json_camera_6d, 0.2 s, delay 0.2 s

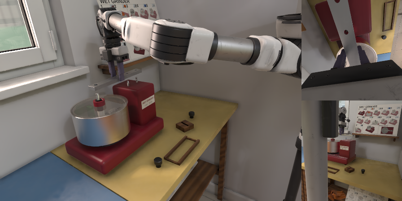R -133 -94 814, 9 92 39, 80 17 -58, 36. Base. Camera 498, -8 -92 -38
{"arm": {"position": [-0.133, -0.094, 0.814], "rotation": [0.598, -0.357, 0.718, 0.797, 0.169, -0.580], "gripper": 0.036}, "base": [0.000, 0.000, 0.000]}

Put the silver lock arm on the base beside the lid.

{"arm": {"position": [-0.133, -0.077, 0.820], "rotation": [0.604, -0.356, 0.713, 0.792, 0.172, -0.586], "gripper": 0.023}, "base": [0.000, 0.000, 0.000]}
